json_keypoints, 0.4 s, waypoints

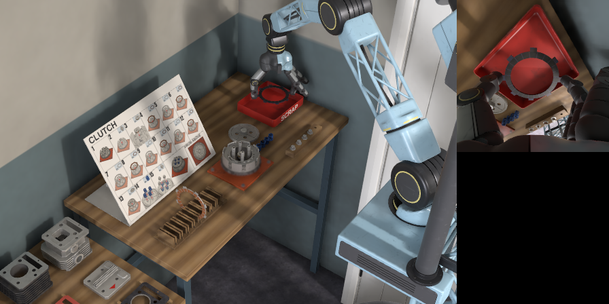R 767 -311 70, -1 -1 -100, -67 -74 2, 118, tips 0 -73 176, 30 124 158, 0 68 179, -30 110 169. Base. Camera -359 1367 1486, 47 -60 -65, -78 -63 1
{"arm": {"points": [767.6, -309.5, 189.6, 812.5, -259.7, 68.6, 720.6, -362.2, 70.6], "thumb": [0.0, -73.3, 176.4], "index": [30.3, 124.0, 157.6], "middle": [0.0, 67.7, 178.6], "ring": [-30.3, 109.8, 168.9]}, "base": [0.0, 0.0, 0.000]}

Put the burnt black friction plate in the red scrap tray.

{"arm": {"points": [765.1, -298.2, 173.8, 804.8, -253.9, 52.9, 723.2, -345.4, 54.7], "thumb": [0.0, -68.6, 177.0], "index": [30.3, 128.0, 153.7], "middle": [0.0, 60.2, 179.2], "ring": [-30.3, 114.8, 164.7]}}
